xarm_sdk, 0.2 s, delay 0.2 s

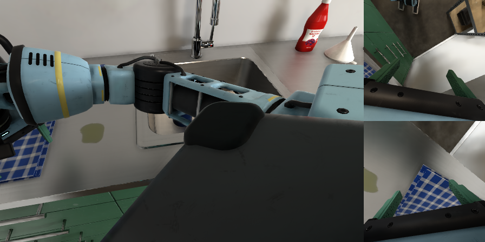R 594 -66 220, 18 2 -98, -3 100 1, 110. L 417 345 441, 0 0 -100, 0 100 0, 110. Camera 142 -65 608, 39 -56 -73, -82 -57 0
right.set_servo_cartesian([594.0, -66.3, 220.3, 179.4, 10.2, -178.6])
right.set_gripper_position(850)
left.set_servo_cartesian([416.6, 344.7, 440.8, 180.0, 0.0, -180.0])
left.set_gripper_position(850)

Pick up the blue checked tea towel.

right.set_servo_cartesian([600.2, -55.4, 195.5, 180.1, 10.1, -178.0])
left.set_servo_cartesian([416.6, 344.5, 440.8, 180.0, 0.0, -180.0])
